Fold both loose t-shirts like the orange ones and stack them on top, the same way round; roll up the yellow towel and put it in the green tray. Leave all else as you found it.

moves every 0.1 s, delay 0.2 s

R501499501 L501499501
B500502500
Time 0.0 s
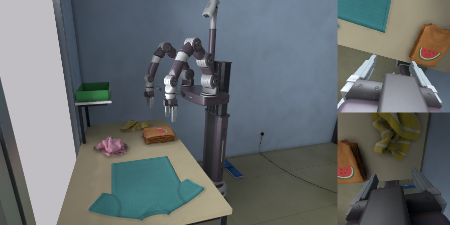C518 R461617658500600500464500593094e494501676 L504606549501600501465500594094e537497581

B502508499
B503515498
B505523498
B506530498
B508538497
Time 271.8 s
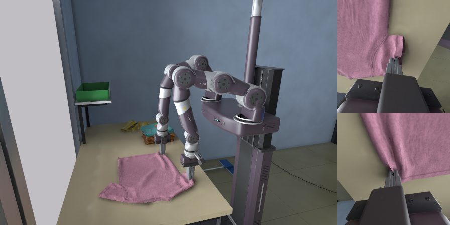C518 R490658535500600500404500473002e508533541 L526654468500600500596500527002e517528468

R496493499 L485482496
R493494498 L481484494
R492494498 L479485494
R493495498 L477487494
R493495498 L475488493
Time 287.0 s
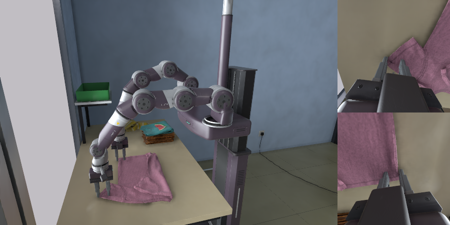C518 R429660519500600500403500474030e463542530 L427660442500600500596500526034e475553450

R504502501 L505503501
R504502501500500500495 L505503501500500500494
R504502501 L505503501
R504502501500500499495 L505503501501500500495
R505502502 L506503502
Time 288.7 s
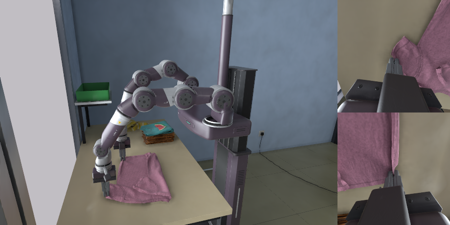C518 R431660519499600500404499473006e463541531 L430660443500600500597500526003e475550451

R504491501 L507478502
R504491501 L510478503
R505493502 L514480504
R505493502 L516482505
R505494501 L518483505
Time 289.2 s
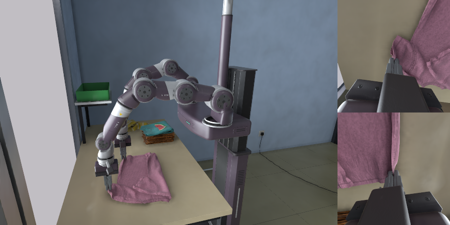C518 R433657520500600500404500474005e464538531 L433651444500600500596500526003e476541451

R506494501 L521485506
R507495502 L523486507
R507495502 L525488507
R509496503 L526490507
R509497503 L527493508
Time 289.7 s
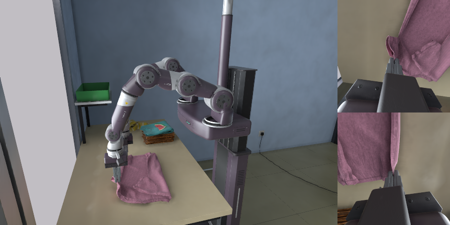C518 R435654521500600500404500474005e466535531 L444643447500600500596500526003e479527452

R508498502 L527495508
R508498502 L528497508
R509498502 L528499508
R509499502 L528501508
R508500502 L527503507
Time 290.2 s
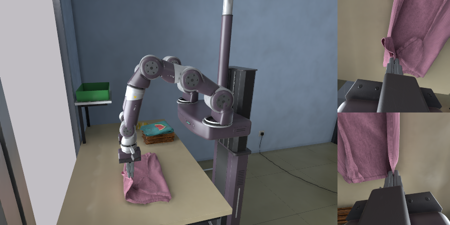C518 R440653522500600500404500474005e467532531 L459641451500600500597500526003e483519454

R507501502 L526505507
R507502502 L524507507
R507502502 L522509506
R506502502 L520511505
R505502502 L517512505
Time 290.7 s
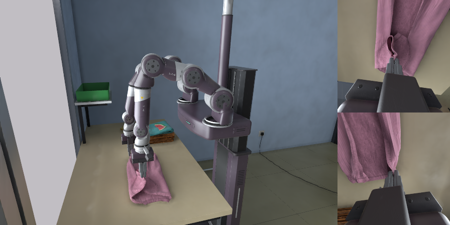C518 R443654523500600500404500474005e468532531 L472643454500600500597500526003e484517456

R505503501 L514513504
R504503501 L512514503
R503503501 L508514502
R502503501 L505514502
R501502500 L503508501
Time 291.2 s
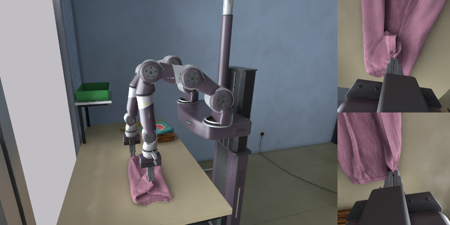C518 R445656523500600500404500474005e468533531 L480651456501600500596500526003e483523457

L502502500
hold
hold
R506500502 L504500501
R511500503 L507500502
R511500503 L508500503
